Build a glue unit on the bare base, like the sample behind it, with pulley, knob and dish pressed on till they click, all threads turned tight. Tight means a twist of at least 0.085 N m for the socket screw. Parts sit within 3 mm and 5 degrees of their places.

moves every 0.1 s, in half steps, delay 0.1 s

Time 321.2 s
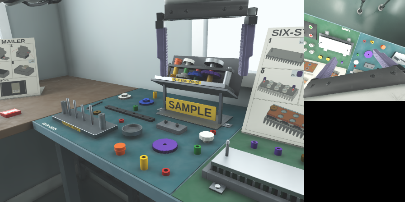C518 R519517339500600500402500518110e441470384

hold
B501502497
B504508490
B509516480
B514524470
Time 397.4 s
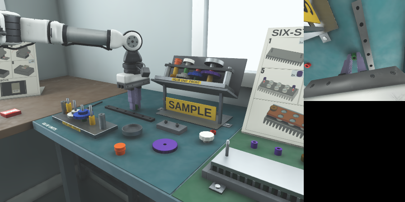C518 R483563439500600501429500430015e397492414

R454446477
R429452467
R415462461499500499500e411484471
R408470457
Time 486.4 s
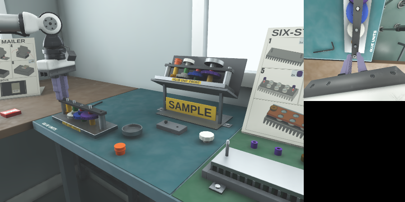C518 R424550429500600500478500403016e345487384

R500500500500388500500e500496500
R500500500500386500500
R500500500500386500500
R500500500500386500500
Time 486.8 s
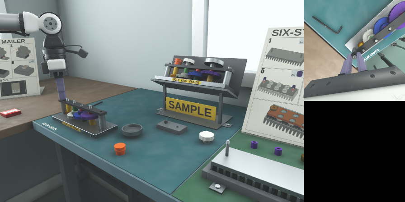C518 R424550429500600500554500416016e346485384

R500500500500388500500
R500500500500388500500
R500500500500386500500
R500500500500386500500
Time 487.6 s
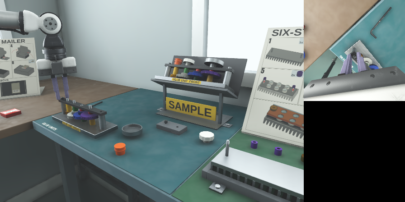C518 R424550429500600500584500555016e346480384

R500498500501394501500
R499500499500430500500
R500500500500472500500
hold
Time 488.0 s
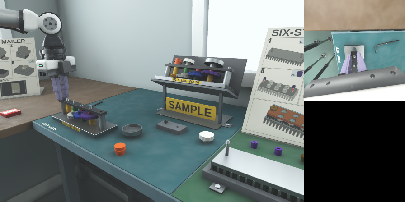C518 R424550428500600500546500589016e347477383

R500500500500500500484
R500500500
hold
hold
hold
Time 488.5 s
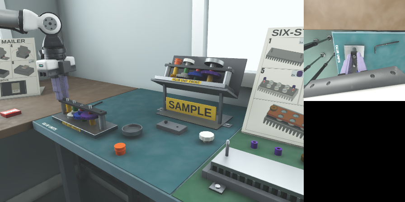C518 R424550428500600500546500589009e347477384

hold
R501500501500508500500
R501500501500546500500e500512503
R501500501500588500500
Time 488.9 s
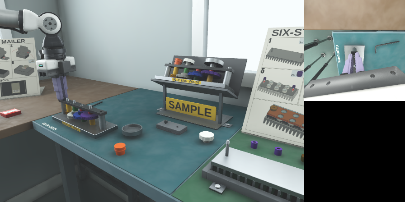C518 R424550428500600500550500587008e347478384

R500500500500614500500
R500500500500618500500
R500500500500618500500
R500500500500618500500e494520500
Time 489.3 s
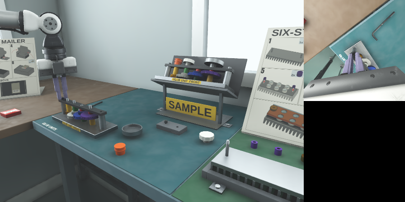C518 R424550428500600500596500528008e346481384

R500500500500618500500
R500500500500618500500
R500500500500618500500
R500500500500618500500
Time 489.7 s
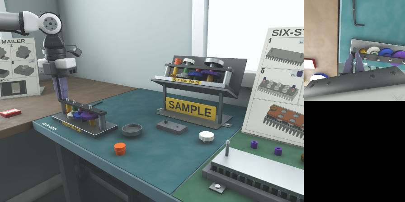C518 R424550428499600500585501448008e346484384

R500500500500618500500e496514498
R500500500500618500500
R499500501500616500500
R499500501500616500500
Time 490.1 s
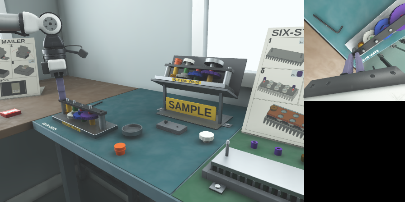C518 R424550428500600500519500402008e345486384

R499500501500618500500e501514501
R499500501500618500500
R499500501500618500500
R499500501500618500500
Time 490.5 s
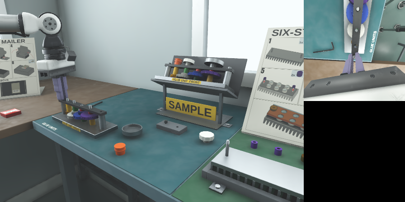C518 R424550428500600500442500419008e345488384

R500500500501620501500
R500500500501620501500
R501500499499618501500e499512501
R500500500499610501500
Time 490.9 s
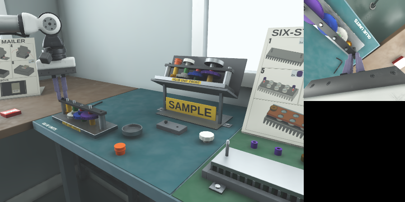C518 R424550429500600501401500488008e345490384

R500500500500574500500
hold
hold
hold
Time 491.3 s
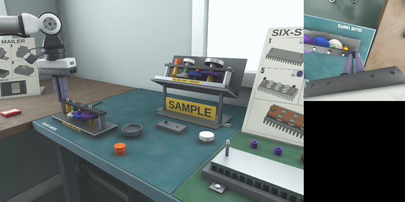C518 R424550429500600500404500529009e345491384

R500500500500534500500
R500500500500564500500
R500500500500554500500
R500500500500524500500
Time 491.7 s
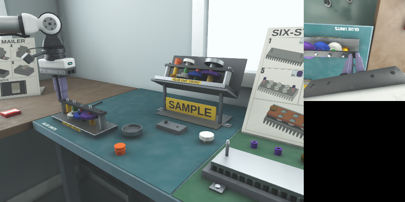C518 R424550429500600500416500554009e345491384

hold
hold
R499500499500534500500
R499500499500562500500
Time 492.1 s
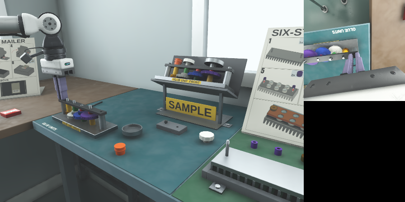C518 R424550429500600500419500559009e345491384

R500500500500554500500
hold
R500500500500506500500
hold
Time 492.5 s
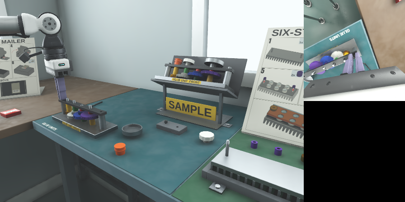C518 R424550428501600500440500580008e345491384

hold
R500500500501500501510
R500500500500500500508
hold
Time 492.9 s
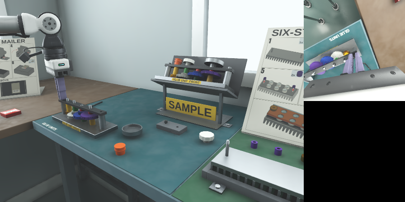C518 R424550428500600500441500580008e345491384

hold
R500502500500492500500
R500500500500460500500
R500500500500426500500
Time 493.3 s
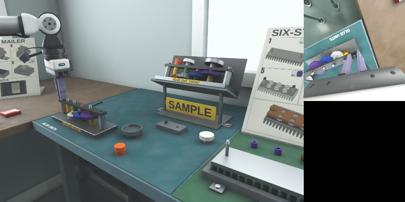C518 R424550428501600500433500574016e345491384

R500500500500406500500e500496500
R500500500499400501500
R500500500499400501500
R500500503500408500500
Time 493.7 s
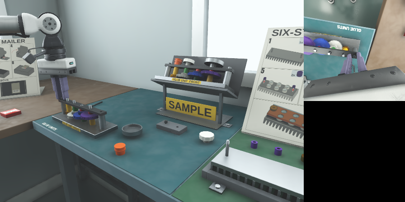C518 R424550428500600500401500515016e345490384

R500500500500440500500
R500500500500474500500
hold
R500500500500500500484
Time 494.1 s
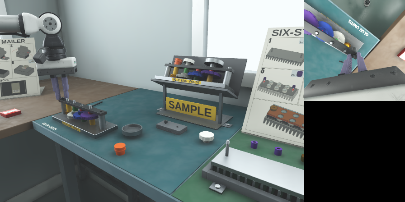C518 R424550429500600500401500488016e345489384

hold
hold
hold
hold
hold
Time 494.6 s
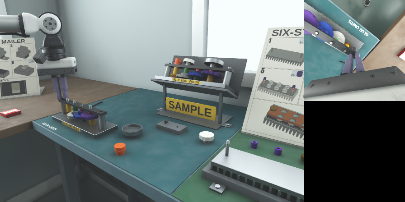C518 R424550428500600500401500488008e345489384

R500500500500506500500
R500500500500530500500e501508501
R500502500500556500500
R500502500500572500500
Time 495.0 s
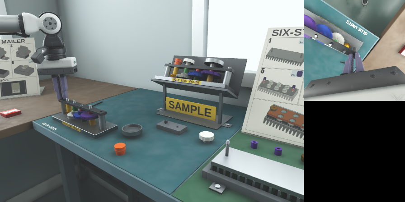C518 R424550428500600500400500507008e345490384

R500502500500570500500
R500502500500548500500
hold
hold
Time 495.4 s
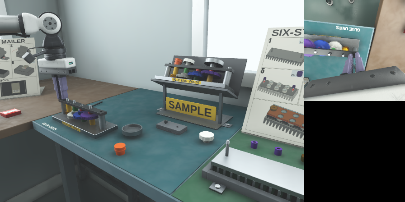C518 R424550428500600500408500539008e345490384

hold
R500502500500502500510
R500502500500502500508
hold
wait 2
